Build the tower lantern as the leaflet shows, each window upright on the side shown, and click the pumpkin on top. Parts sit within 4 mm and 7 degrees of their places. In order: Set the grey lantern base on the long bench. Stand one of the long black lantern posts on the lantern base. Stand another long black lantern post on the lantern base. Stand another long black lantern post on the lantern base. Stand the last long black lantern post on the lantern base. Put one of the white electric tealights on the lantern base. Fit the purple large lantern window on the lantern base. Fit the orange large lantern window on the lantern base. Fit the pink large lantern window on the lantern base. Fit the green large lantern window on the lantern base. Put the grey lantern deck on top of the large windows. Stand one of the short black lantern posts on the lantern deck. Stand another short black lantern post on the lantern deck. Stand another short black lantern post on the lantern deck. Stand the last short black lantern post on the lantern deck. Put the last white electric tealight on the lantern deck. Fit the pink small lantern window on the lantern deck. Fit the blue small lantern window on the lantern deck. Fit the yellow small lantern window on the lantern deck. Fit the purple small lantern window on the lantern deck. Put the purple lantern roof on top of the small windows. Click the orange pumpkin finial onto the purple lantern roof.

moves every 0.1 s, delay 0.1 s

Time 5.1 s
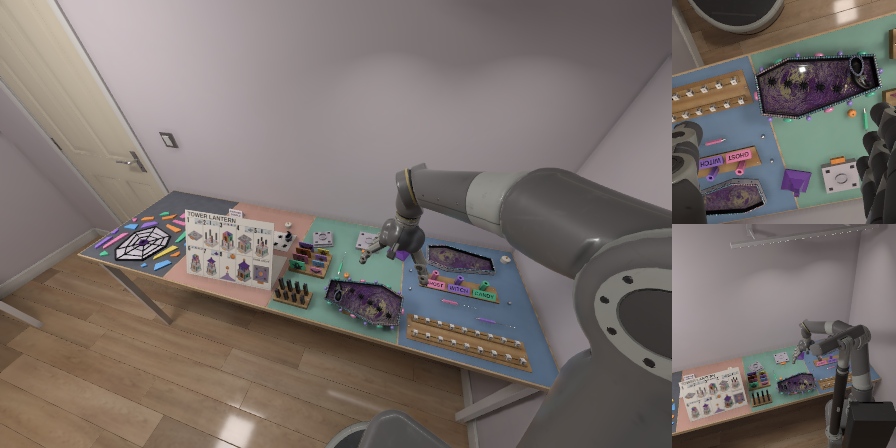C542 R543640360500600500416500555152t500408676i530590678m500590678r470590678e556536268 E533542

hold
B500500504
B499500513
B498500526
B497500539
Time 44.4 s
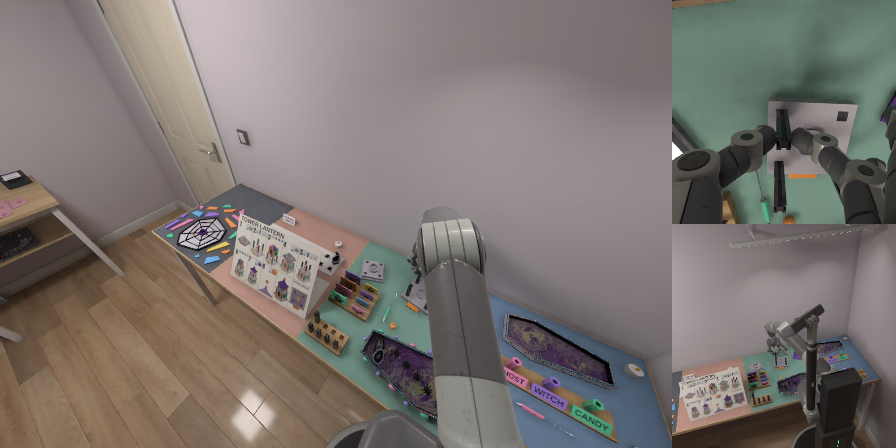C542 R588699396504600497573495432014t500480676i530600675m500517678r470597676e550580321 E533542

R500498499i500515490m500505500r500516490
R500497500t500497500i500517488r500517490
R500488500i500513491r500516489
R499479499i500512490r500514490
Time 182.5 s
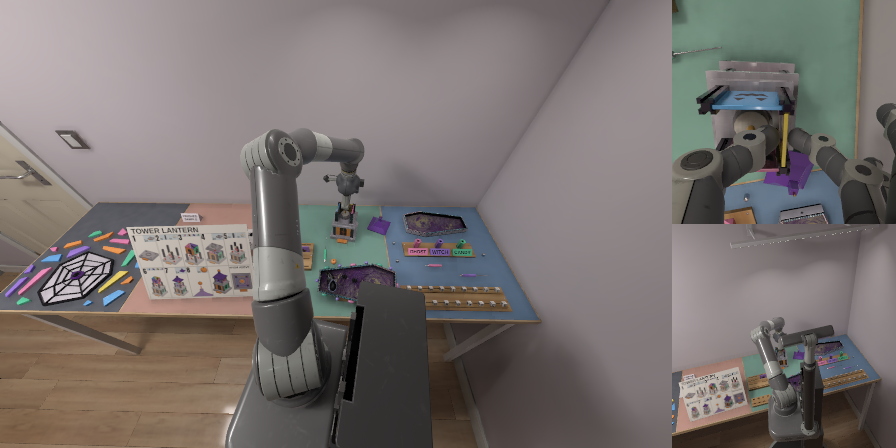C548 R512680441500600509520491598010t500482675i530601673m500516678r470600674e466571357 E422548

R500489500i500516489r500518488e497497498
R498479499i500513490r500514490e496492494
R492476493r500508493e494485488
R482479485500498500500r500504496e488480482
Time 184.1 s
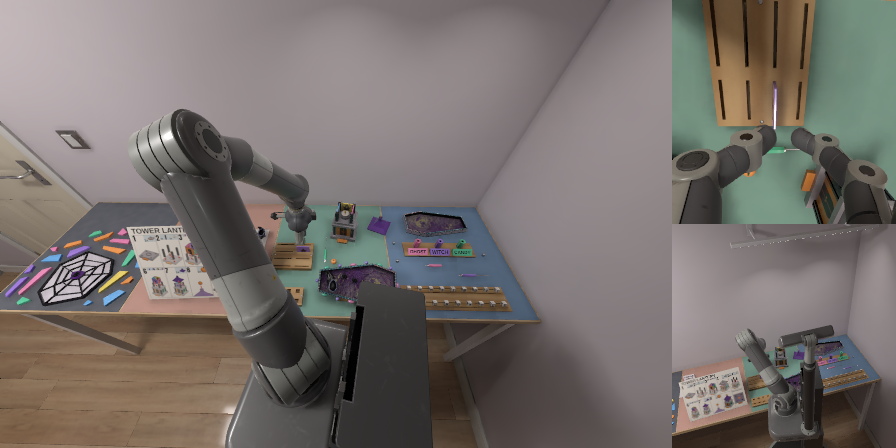C548 R463693399500600509501491600013t500480675i530625657m500517678r470625657e442552330 E422548

R500511499
hold
R500500500
hold
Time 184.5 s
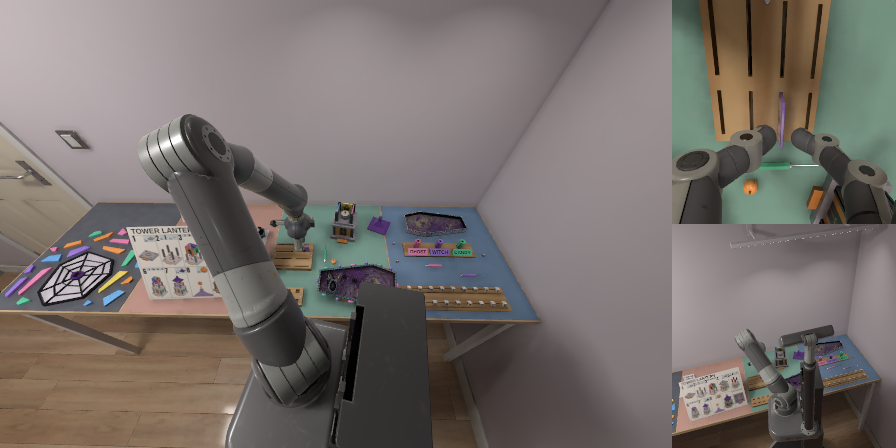C548 R462697399500600509502491600013t500480675i530625657m500517678r470625657e442553332 E422548

R500501500
R500508500
R500515500t500503500m500496500
R500516501t500504500m500495500
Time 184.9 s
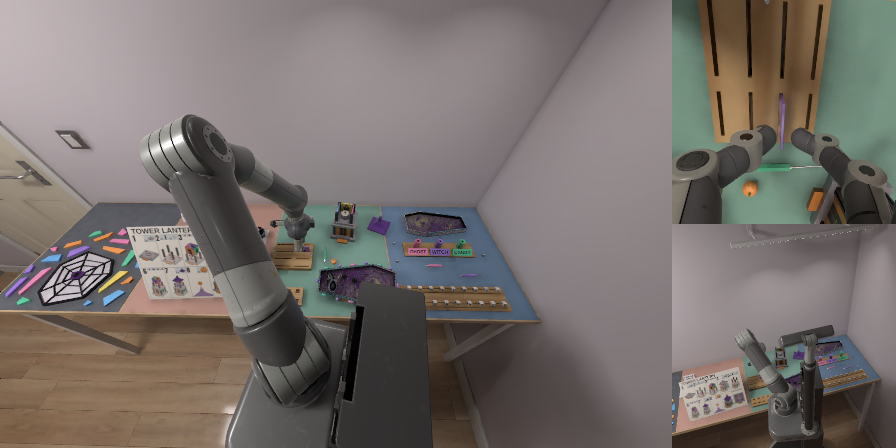C548 R462700399500600509502491600013t500480675i530625657m500517678r470625657e442555334 E422548

R500514500m500495500
R500509500t500504501m500495500
R500504500t500504501m500495500
R500502500t500504500m500495500
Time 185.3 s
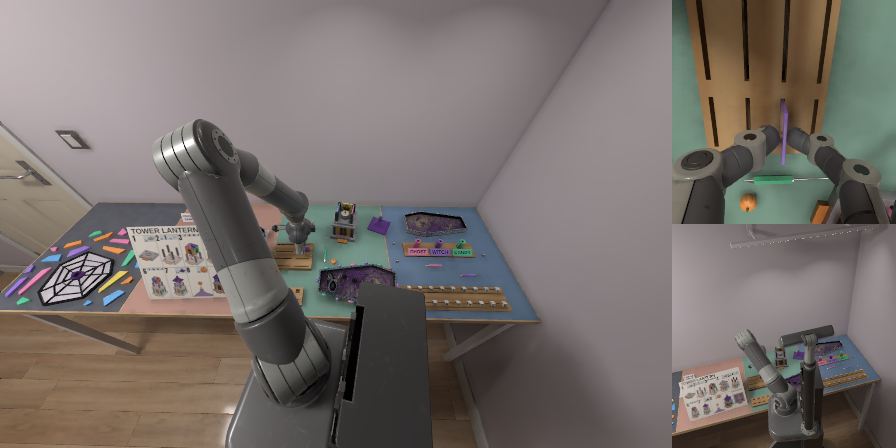C548 R462705399500600509502491600004t500484676i530625657m500511678r470625657e442557337 E422548

Rm500499500
Rt500504498i500498502m500493497r500498502
R500497500t500508496i500493506m500486493r500493506
R500487500t500511495m500481491
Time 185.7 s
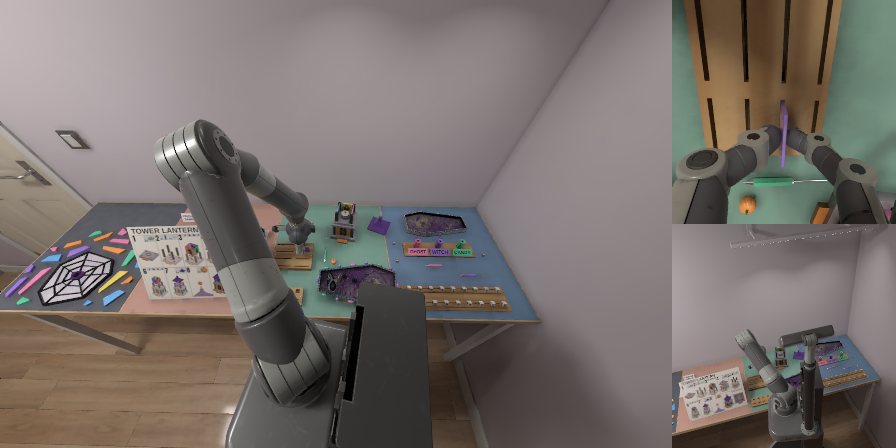C548 R462705399500600509502491600000t500486676i530624657m500510679r470624657e442557337 E422548

R502475501i500492506m500482491r500492506
R512463507500501500500i500492506r500492506e501486483
R524456514500503499500i500492506r500492506e506487486
R534457520499504500500i500492505r500492505e513490494
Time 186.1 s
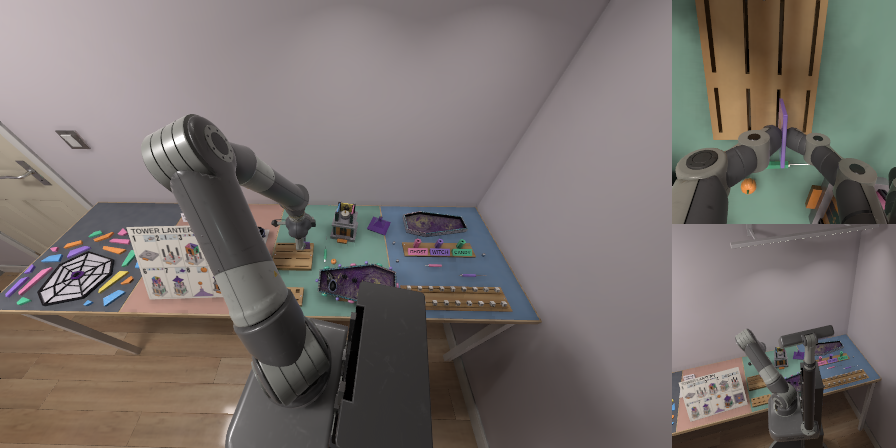C548 R466692402500600509503491600000t500487675i530615665m500509678r470615665e444551330 E422548

R543460524499505500500i500492505r500492505
R547463527500506500500i500492505r500492505
R547466527500506500500i500492505r500492505
R548468527500505500500i500492505r500492505
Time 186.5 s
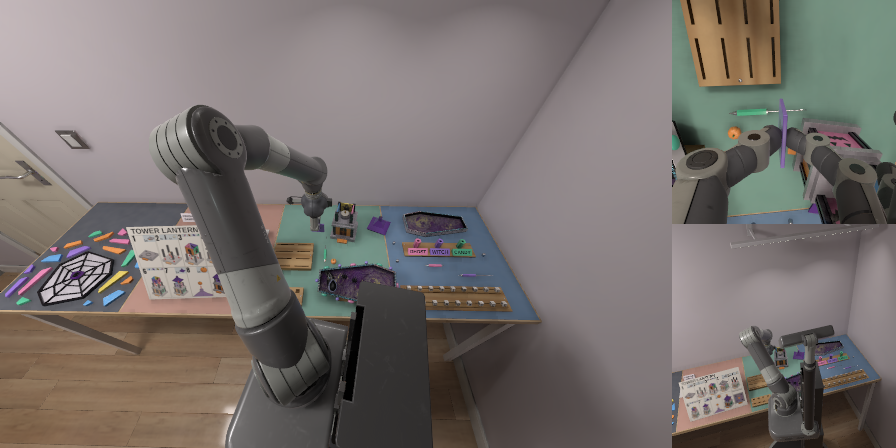C548 R485675412500600509511491599000t500487675i530605671m500509678r470605671e452550333 E422548

R547472527500505499500i500493503r500493504
R542479523500505499500
R533487518500504500500
R520499511i500497501
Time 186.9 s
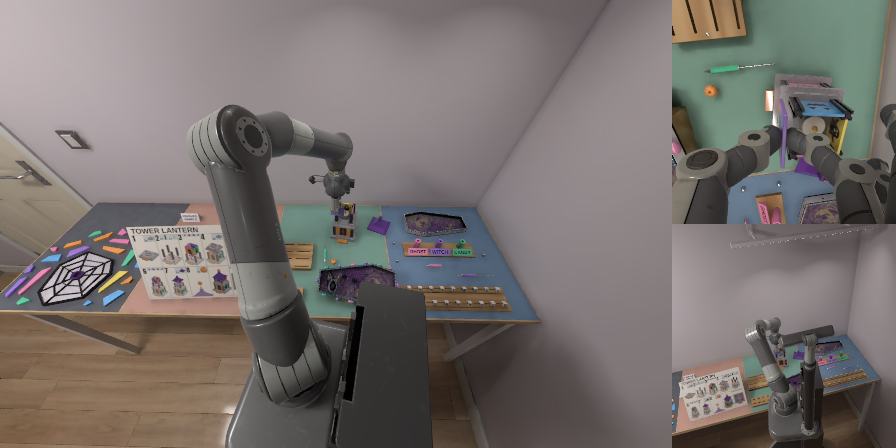C548 R504664423501600508518492598000t500487675i530597675m500509678r470598675e459554340 E422548

R509507505
R502507502
hold
hold
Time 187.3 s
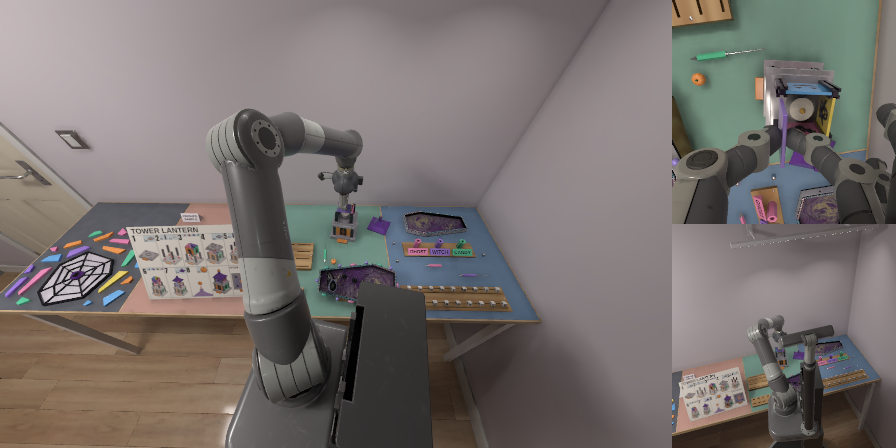C548 R508665426501600508519492598000t500487675i530595676m500509678r470598676e461555343 E422548

R500499499500501500500
hold
R499500500
hold
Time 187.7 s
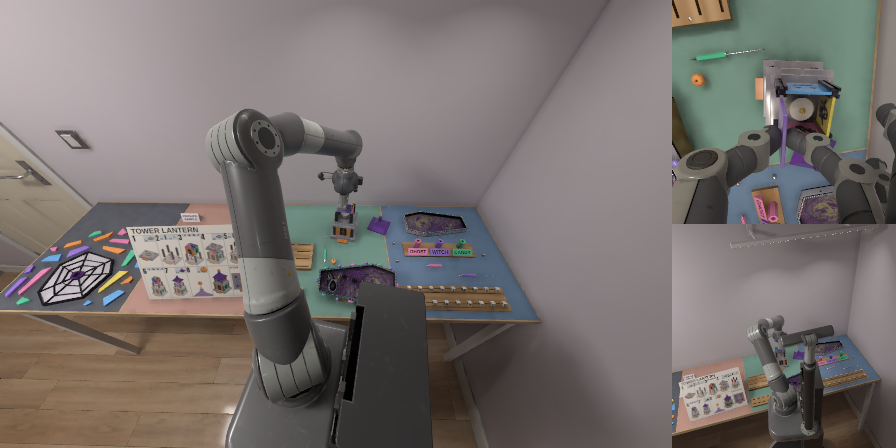C548 R508665425501600508520492598000t500487675i530595676m500509678r470597676e460555343 E422548

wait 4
R500501500
R500502500501500501500
R500504500
R500504500
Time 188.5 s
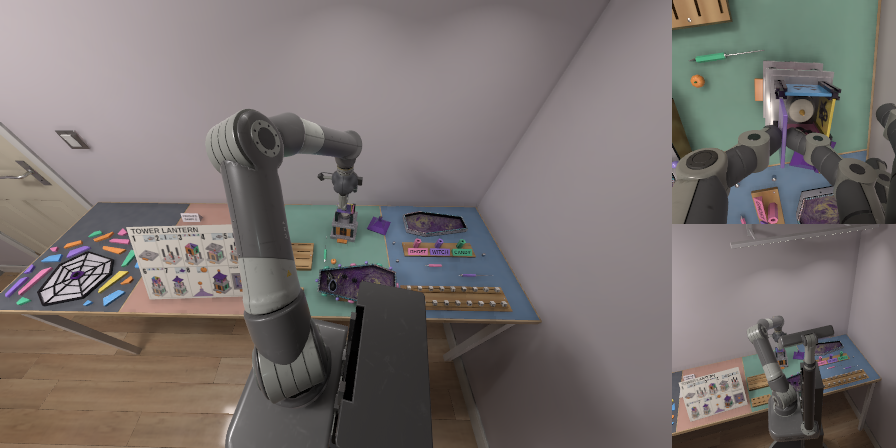C548 R508666426501600509520491598000t500487675i530595676m500509678r470597676e461555343 E422548

R500505500
R500506500
R500505500
hold
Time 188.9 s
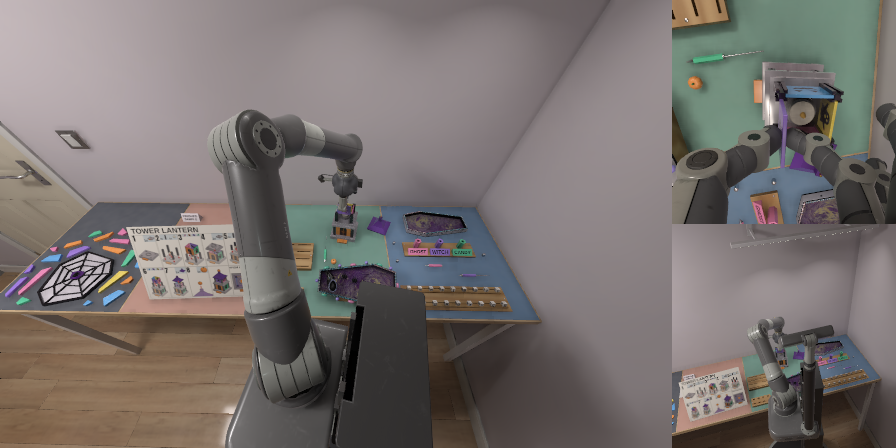C548 R508668426501600509520491598000t500487675i530595676m500509678r470597676e461556344 E422548

hold
R500493499
R500488499
R500491499
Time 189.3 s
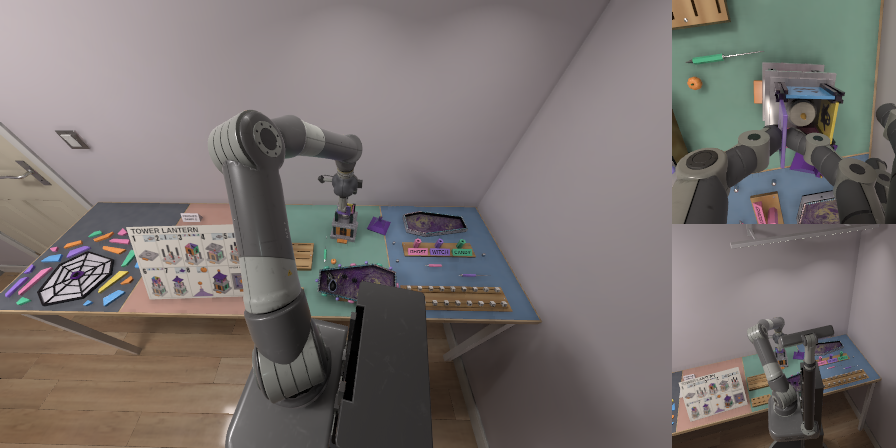C548 R508667425501600509520491598000t500487675i530595676m500509678r470597676e461555342 E422548

hold
R500500500
hold
hold
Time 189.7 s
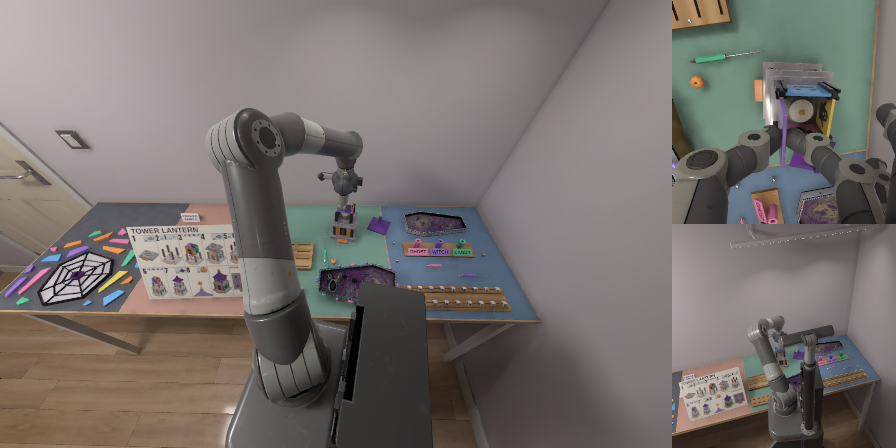C548 R508665425501600509520491598000t500487675i530595676m500509678r470597676e461555342 E422548

R500501500
R501503501
R501504501
R500505500
R500505499
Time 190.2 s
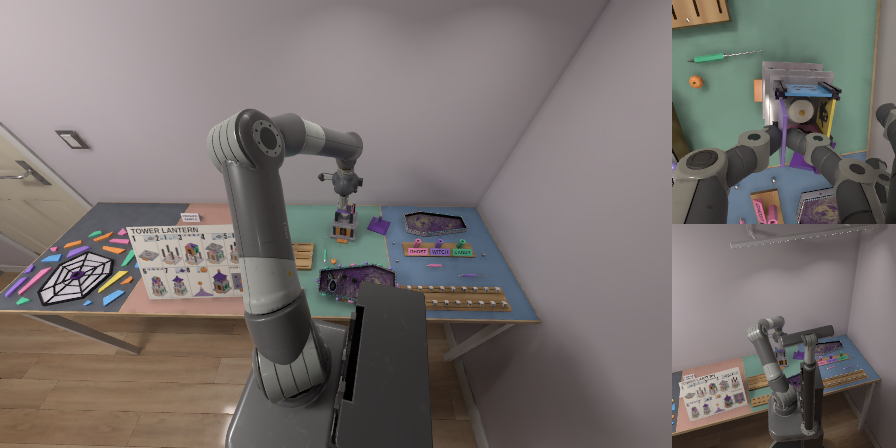C548 R508667426501600509520491598000t500487675i530595676m500509678r470597676e461556343 E422548

R500505500
R500503500
hold
hold
